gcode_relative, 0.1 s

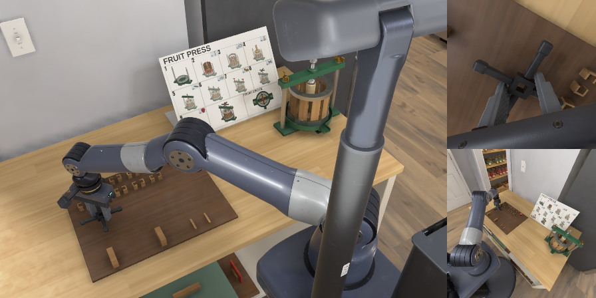R 548 454 52, 1 0 -100, 74 68 1, 36. Base. Camera -342 485 1041, 66 -32 -68, -47 -88 -4

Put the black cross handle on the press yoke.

G91 G1 X2.5 Y-23.7 Z9.9 A0.0 B0.0 C-2.7 S23.8
